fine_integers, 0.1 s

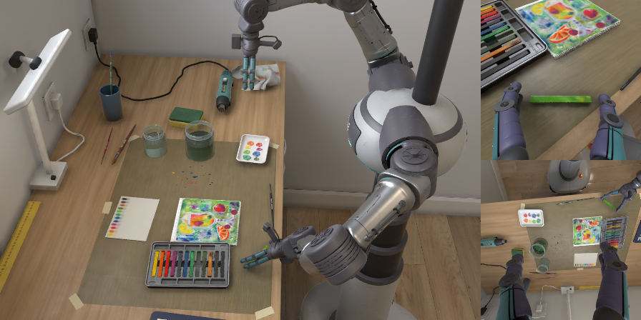R 357 -105 1114, 0 0 -100, 0 100 0, 83, tips 0 -50 96, 8 49 97, -8 49 97. L 315 137 767, 60 -40 -69, -61 -79 -7, 83, tips 0 50 96, 8 -49 97, -8 -49 97. Camera 302 1036 1831, 5 -76 -65, -100 -7 0
35700,-10464,111443,-7,-31415,7,8320,0,-4983,9610,760,4898,9687,-760,4898,9687,31537,13696,76743,25639,-9269,11253,8320,0,5004,9598,760,-4933,9671,-760,-4933,9671

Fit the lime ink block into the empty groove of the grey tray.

35699,-10456,111446,-8,-31417,6,8320,0,-4982,9610,760,4898,9687,-760,4898,9687,31569,13678,76315,25644,-9244,11284,8320,0,5004,9598,760,-4933,9671,-760,-4933,9671
